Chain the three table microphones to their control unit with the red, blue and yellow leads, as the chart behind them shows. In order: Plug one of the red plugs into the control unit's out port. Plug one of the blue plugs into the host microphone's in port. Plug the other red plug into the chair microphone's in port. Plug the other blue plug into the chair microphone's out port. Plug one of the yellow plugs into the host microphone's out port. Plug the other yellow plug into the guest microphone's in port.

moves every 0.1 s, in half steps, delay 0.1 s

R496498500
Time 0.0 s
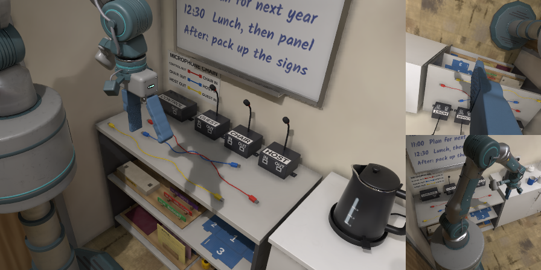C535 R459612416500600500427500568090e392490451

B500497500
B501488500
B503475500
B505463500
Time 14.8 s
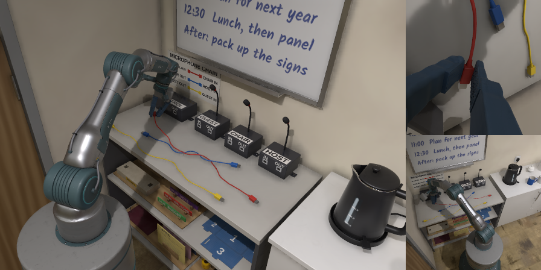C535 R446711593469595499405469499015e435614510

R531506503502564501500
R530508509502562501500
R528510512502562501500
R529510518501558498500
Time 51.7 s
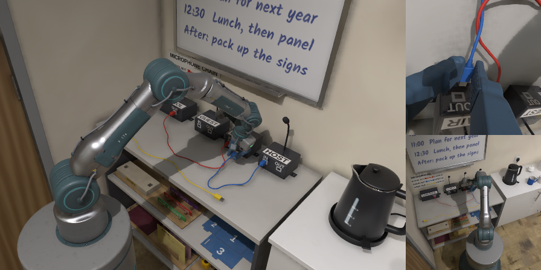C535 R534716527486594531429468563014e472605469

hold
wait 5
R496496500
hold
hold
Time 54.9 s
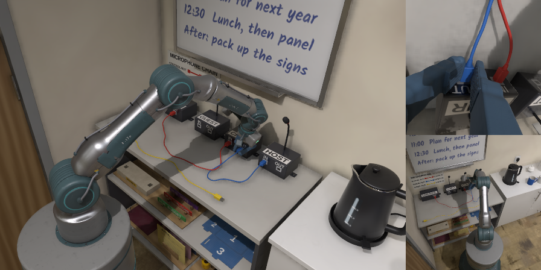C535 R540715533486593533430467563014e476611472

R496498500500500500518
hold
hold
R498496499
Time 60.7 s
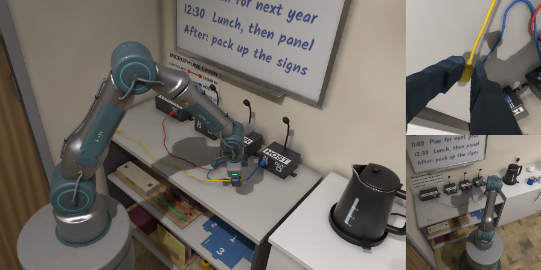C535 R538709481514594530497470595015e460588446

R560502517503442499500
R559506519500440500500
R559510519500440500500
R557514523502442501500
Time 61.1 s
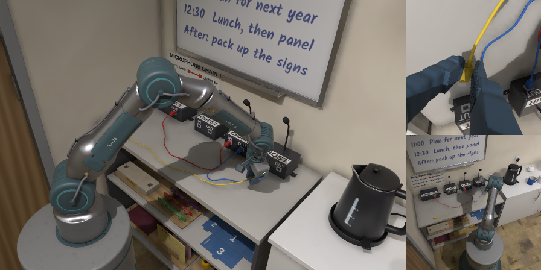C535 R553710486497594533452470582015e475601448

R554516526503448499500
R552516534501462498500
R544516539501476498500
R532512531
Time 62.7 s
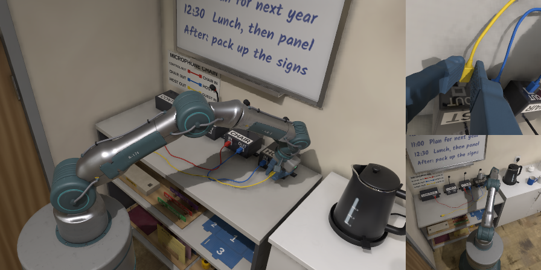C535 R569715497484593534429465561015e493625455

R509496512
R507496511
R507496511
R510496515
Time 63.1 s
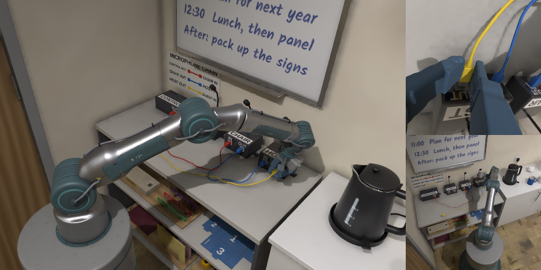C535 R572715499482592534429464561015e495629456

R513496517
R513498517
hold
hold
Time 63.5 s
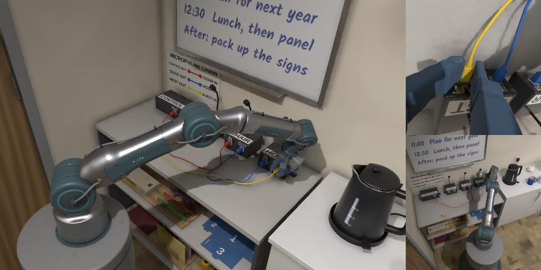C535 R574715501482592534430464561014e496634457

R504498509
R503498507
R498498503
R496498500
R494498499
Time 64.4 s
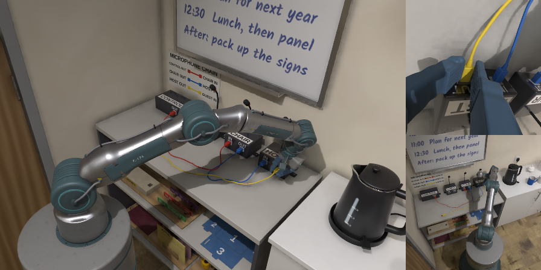C535 R574715501483592534429464561014e495631457

hold
R496496500
hold
hold
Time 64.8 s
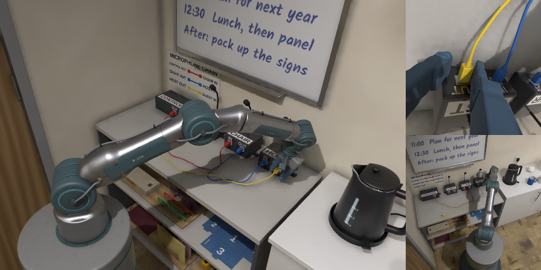C535 R573715501483592534429464561032e495631457

hold
R493482500
R483466501
R454452510500498500500
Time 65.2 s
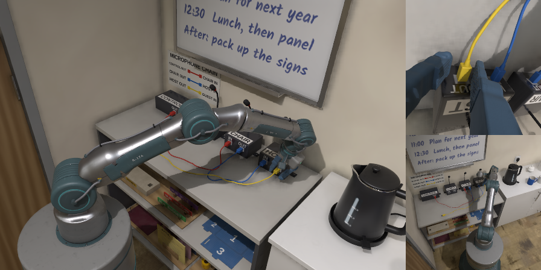C535 R571711501483592534429464561032e494628456

R424452522500494500500
R401460532499486502500
R391476537497476501500
R390488539497468501500
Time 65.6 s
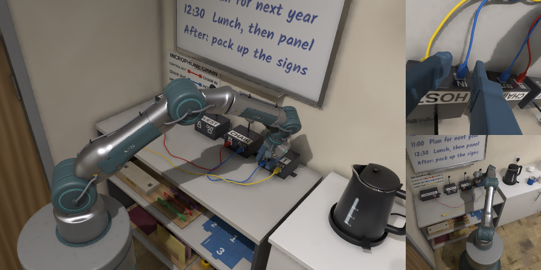C535 R553705508480593532424465554032e482612459

R390494539496462502500
R393496538495460501500
R395498539495458501500
R394498536496458500500
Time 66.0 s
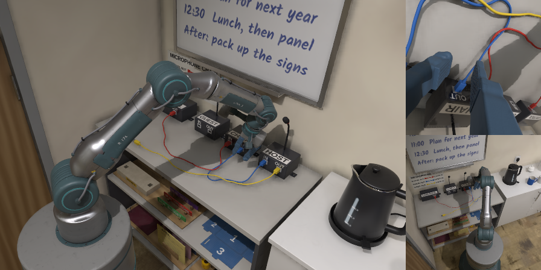C535 R528705517471594520410466528032e472603465

R396500537497458501500
R396498537497458501500
R396500537495460501500
R396498537496460500500
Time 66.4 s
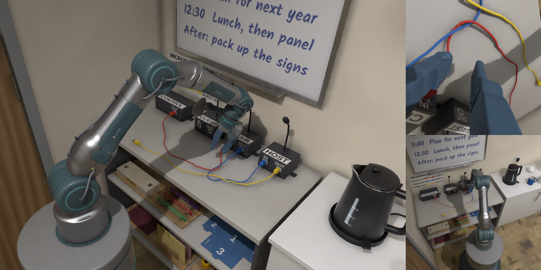C535 R509705524468594510406467504032e461598472

R396498537496460500500
R396498537497460498500
R398500537498458499500
R398498537498458499500
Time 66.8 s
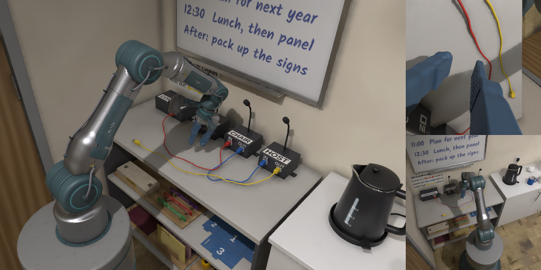C535 R487705533468595498408469476032e450594478

R398498537497460498500
R398498537497460498500
R400500538498460499500
R398500537498460499500
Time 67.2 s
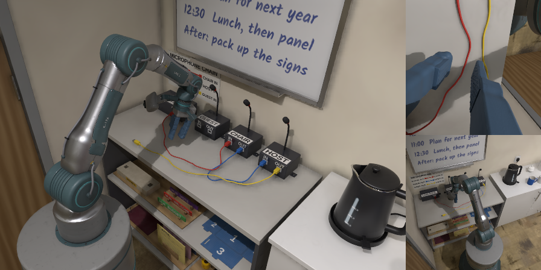C535 R466706541473595486419470450032e439592484

R398500537498462499500
R397504536499466497500
R399508535501470498500
R407514530500480500500
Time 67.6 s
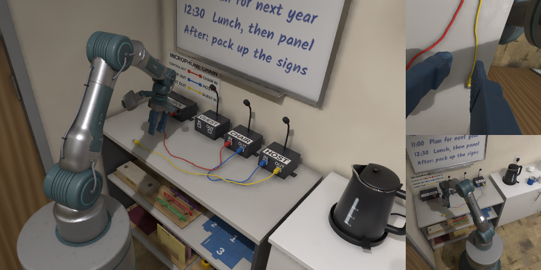C535 R444707550480596479434471431032e428593490

R423518523500488500500
R451520512
R474518501
hold
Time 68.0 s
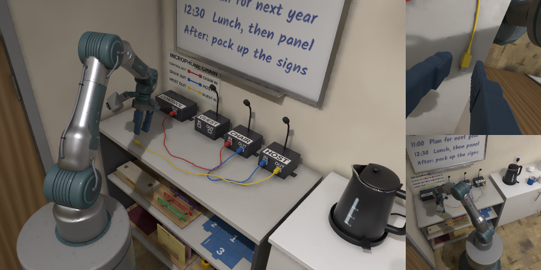C535 R432712553482596477438471427032e423594494

R499502497
hold
hold
hold
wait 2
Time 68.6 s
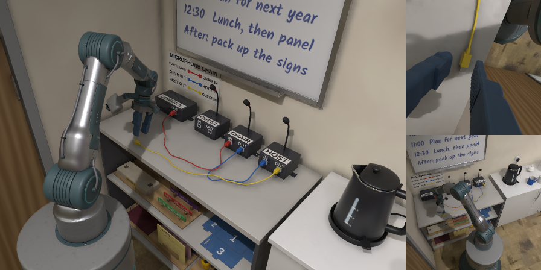C535 R432712553481596478438471427032e423594494

R503498495
hold
hold
hold
R496510495500500500491
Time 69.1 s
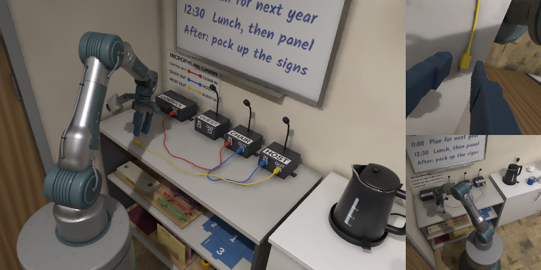C535 R432712553481596478438471427032e423594494

R494522491
R493534489
R493538489502502501500
R495536490
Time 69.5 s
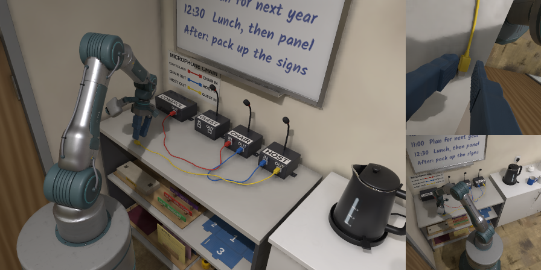C535 R431718552481596478438471428023e423596496

R495528492
R496518495500500500500
R498510496
hold
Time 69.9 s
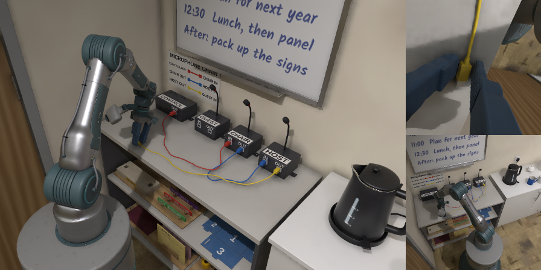C535 R430724551480596478437470428023e423598498

hold
R500502496500500500477
hold
hold
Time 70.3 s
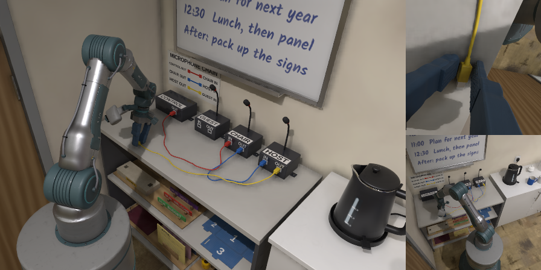C535 R430724551481596478437471428020e423598498

hold
hold
hold
R499496497
R501486498
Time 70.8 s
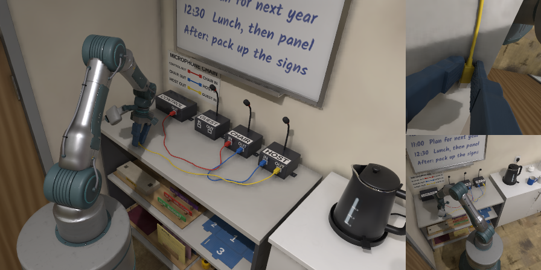C535 R430724551481596478437471428015e423598498

R507468500500502500500
R520446502500514500500
R532432505500528500500
R548442510499546502500
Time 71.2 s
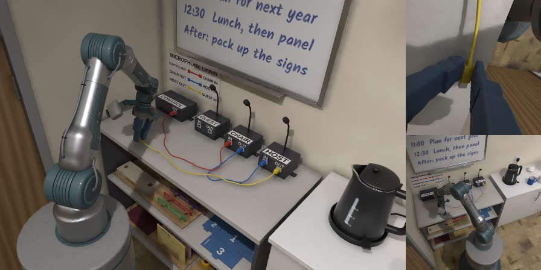C535 R435713552478596481427471438015e425594494

R562462514499558502500
R571480517499562502500
R574486517500564500500
R574492517500564500500
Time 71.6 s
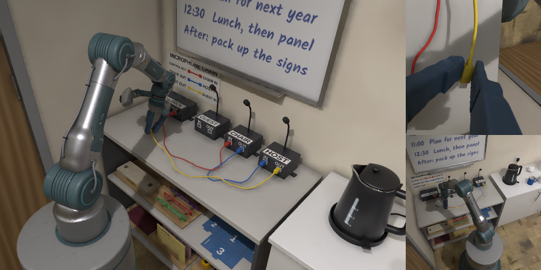C535 R448709555470595491409469472015e433595491

R574496517500564500500
R573500518502562501500
R576502518503562499500
R576506518501564498500
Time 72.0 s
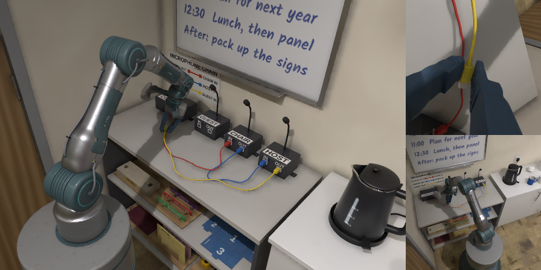C535 R464709559468595505407468517015e441597489

R575510519500564500500
R572514525501562498500
R571516529503558499500
R564518534503544499500
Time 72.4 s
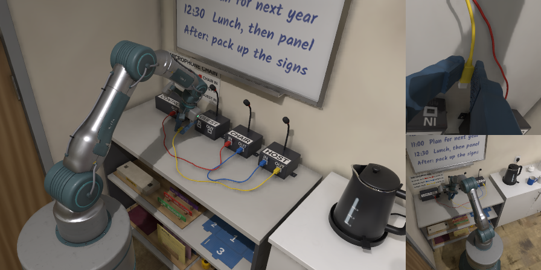C535 R480713564473595518424468557015e448601489

R557516537501528498500
R539512533
R523508521
R508502510
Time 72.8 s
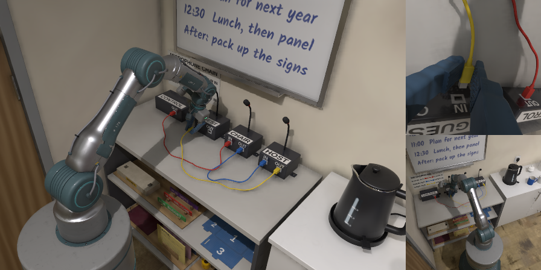C535 R489716571476595522432468566015e453607493

hold
hold
hold
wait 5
R504498505503502502500
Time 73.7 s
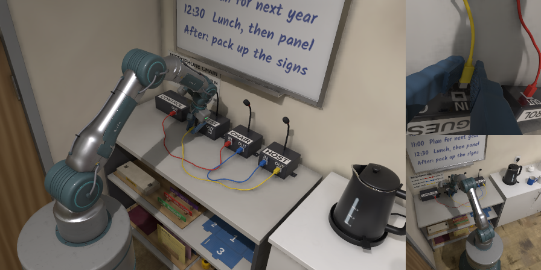C535 R490716572477595522432468566015e453607493

R508496510
R513496510503502502500
R511498509503502502500
R509498508
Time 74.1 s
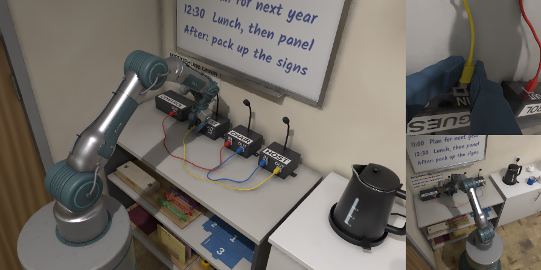C535 R492716574475594524433465566015e455609494

R508496510
R510496511
R512498514
R514498515
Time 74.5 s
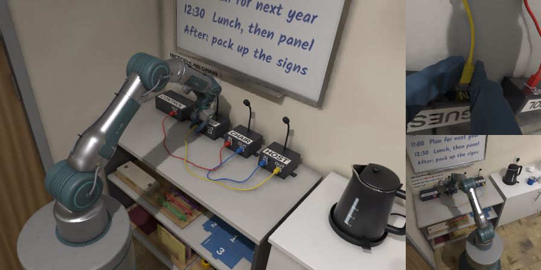C535 R494716576475594524434465566015e457612496

R514498515
R513498513
hold
hold
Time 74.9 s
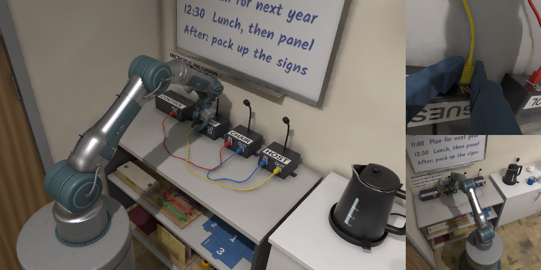C535 R495716577474594524434465566015e458614497

R502498504
R498498499
R498498496
hold
hold
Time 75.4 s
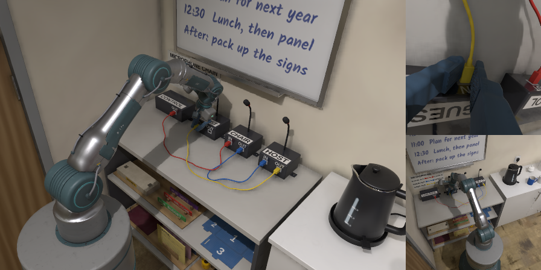C535 R495716577475594525433465566015e457612496

R498498496500500500517
hold
hold
hold
hold
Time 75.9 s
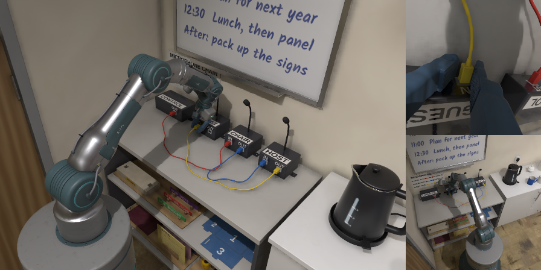C535 R495716577475594525433465565032e457612496

hold
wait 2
R497486498
R494472494
R485450486499500497500
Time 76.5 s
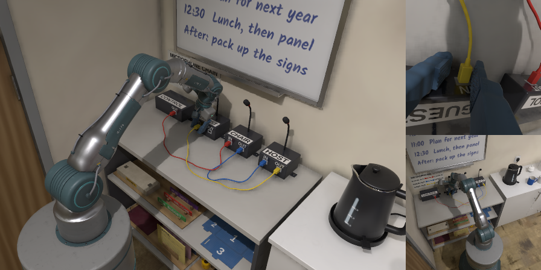C535 R494714577475594525433465566032e456611495

R477436477496500495500
R470428465487500487500
R466434456479500480500
R462440451475500476500
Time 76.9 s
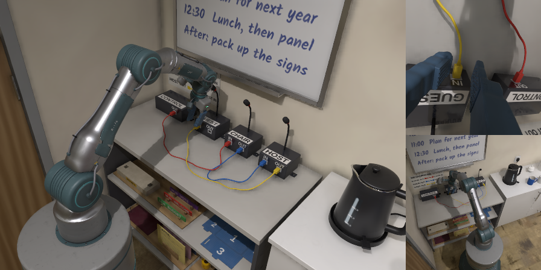C535 R488700570483597517431476568032e447600489

R461446448475500476500
R465454450479498480500
R469462458483498485500
R477474468489500491500
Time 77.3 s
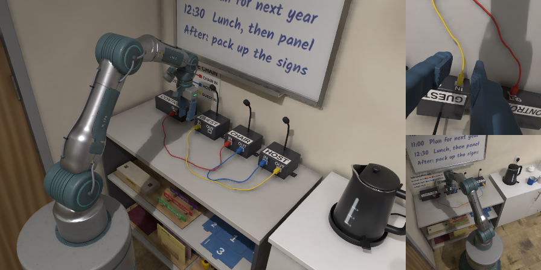C535 R481691560498600502429497570032e436591484

R486484480
R493492489498500499500
hold
hold
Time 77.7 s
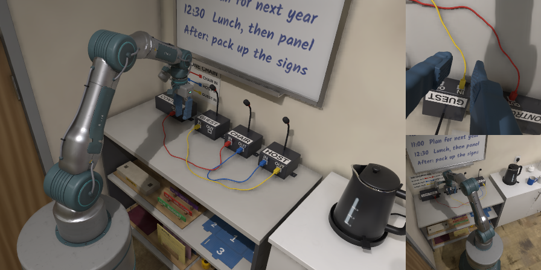C535 R479689558500600500429500570032e434589482

hold
hold
hold
hold
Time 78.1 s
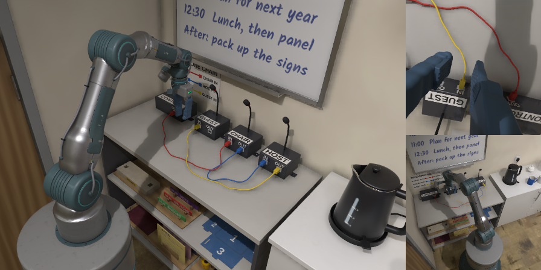C535 R479689558500600500429500570032e434589482

hold
hold
hold
hold
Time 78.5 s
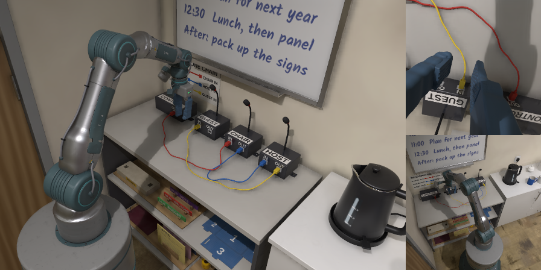C535 R479689558500600500429500570032e434589482

done
